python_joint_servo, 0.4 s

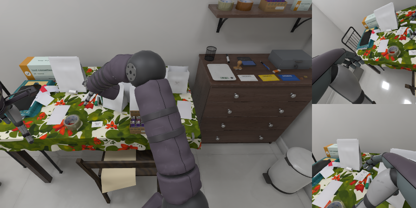R joints 4 36 -4 91 29 -14 7, 780 -303 233, 56 41 -72, 70 -69 15, 114, tips 15 -25 137, 24 109 141, 6 109 141, -9 32 70, -23 32 63. L joints -7 23 26 90 125 -54 -129, 584 -2 389, 0 0 -100, -100 0 0, 114, tips 15 24 137, 21 -109 141, 4 -109 141, -13 -110 136, -28 -111 118. Torso joints 539. Camera 31 -60 837, 50 -51 -70, -72 -70 0
right.servo_j([0.071, 0.637, -0.075, 1.597, 0.498, -0.242, 0.120])
right.gripper.move(0.114)
right.move_thumb(0.015, -0.025, 0.137)
right.move_index(0.024, 0.109, 0.141)
right.move_middle(0.006, 0.109, 0.141)
right.move_ring(-0.009, 0.032, 0.070)
right.move_little(-0.023, 0.032, 0.063)
left.servo_j([-0.122, 0.407, 0.453, 1.579, 2.174, -0.946, -2.257])
left.gripper.move(0.114)
left.move_thumb(0.015, 0.024, 0.137)
left.move_index(0.021, -0.109, 0.141)
left.move_middle(0.004, -0.109, 0.141)
left.move_ring(-0.013, -0.110, 0.136)
left.move_little(-0.028, -0.111, 0.118)
torso.move(0.539)

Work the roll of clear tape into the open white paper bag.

right.servo_j([0.108, 0.882, 0.093, 1.584, 0.557, -0.621, 0.327])
right.move_thumb(0.015, -0.024, 0.137)
right.move_middle(0.005, 0.109, 0.141)
